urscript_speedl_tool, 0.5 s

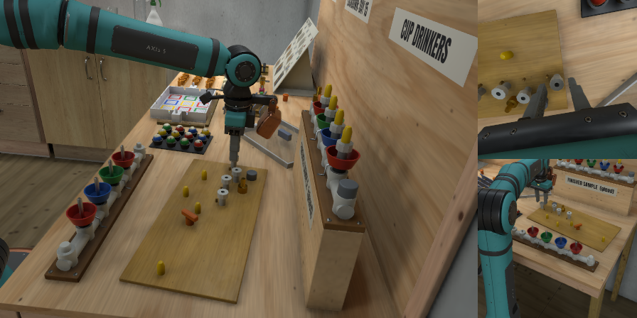R 16 442 840, 0 100 0, 10 0 99, 39. Camera 496, 3 48 87, 100 -6 0

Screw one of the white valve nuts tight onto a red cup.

speedl(in_tool([0.000, 0.000, 0.019, 0.00, 0.00, 0.00]), a=5)
rq_move(165)
